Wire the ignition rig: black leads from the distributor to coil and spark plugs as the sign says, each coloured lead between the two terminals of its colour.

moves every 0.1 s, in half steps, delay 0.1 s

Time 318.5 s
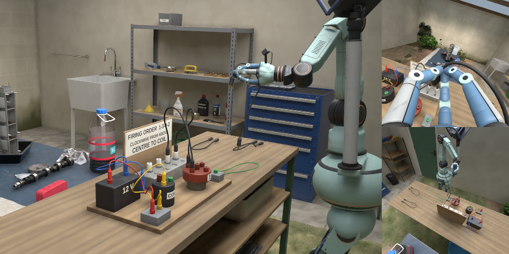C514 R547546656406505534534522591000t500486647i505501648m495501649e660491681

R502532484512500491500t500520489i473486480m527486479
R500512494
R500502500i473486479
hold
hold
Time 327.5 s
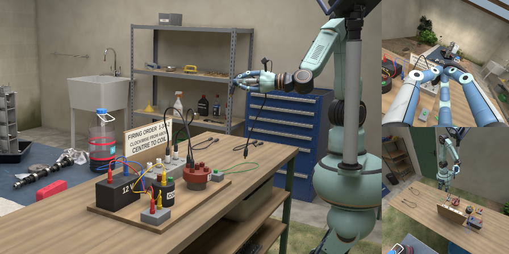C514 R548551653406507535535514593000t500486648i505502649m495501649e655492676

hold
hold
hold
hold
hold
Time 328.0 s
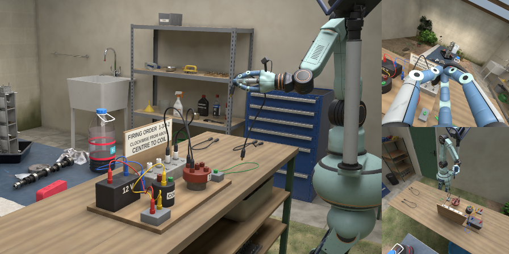C514 R548551653406507535535514593000t500486648i505502649m495501649e655492676

hold
hold
hold
hold
hold
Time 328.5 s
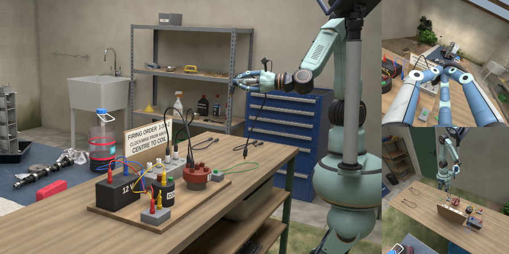C514 R548551653406507535535514593000t500486648i505502649m495501649e655492676

hold
hold
hold
hold
hold
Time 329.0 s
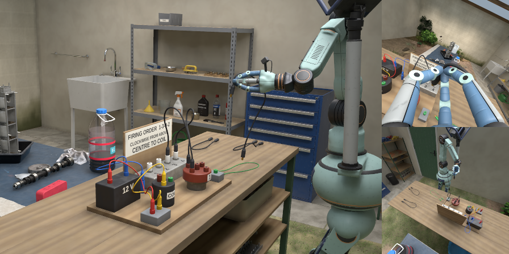C514 R548551653406507535535514593000t500486648i505502649m495501649e655492676

hold
hold
hold
hold
hold
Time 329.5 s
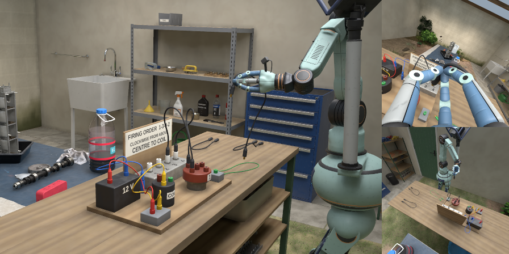C514 R548551653406507535535514593000t500486648i505502649m495501649e655492676

hold
hold
hold
hold
hold
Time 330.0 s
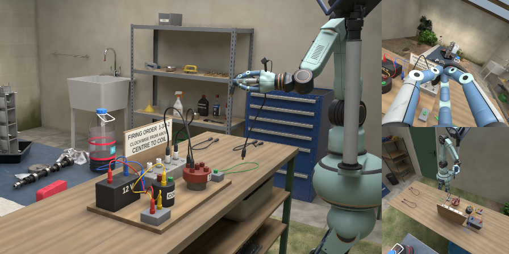C514 R548551653406507535535514593000t500486648i505502649m495501649e655492676

hold
hold
hold
hold
hold
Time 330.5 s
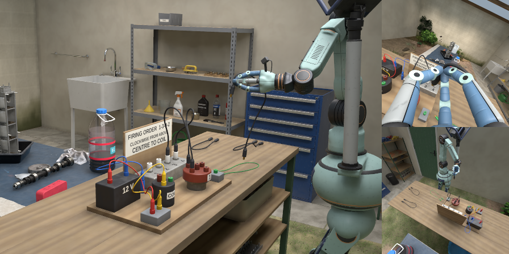C514 R548551653406507535535514593000t500486648i505502649m495501649e655492676

hold
hold
hold
R491502527503502503500
R479506557508504505500
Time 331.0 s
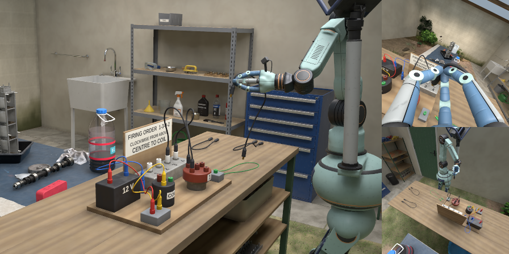C514 R547551653406507535535514593000t500486648i505502649m495501649e655492676

R467516581513504506500
R458524591515502505500t500522487i471484477m530485476
R447536591517498504500
R439548581515494501500t500525484i467482471m533483470
R434562568514488497500t500529481i464480466m537481465
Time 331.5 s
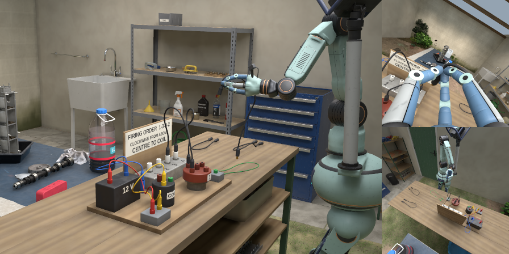C514 R536558676407498536536503593000t500486648i505502649m495501649e648493676

R434570556511484496500t500532478i461479460m540479459
R441584547508478493500t500535475i458477454m542478453
R455594533504474488500t500537471i456476448m544476447
R473604515500468483500
R490602491497464482500
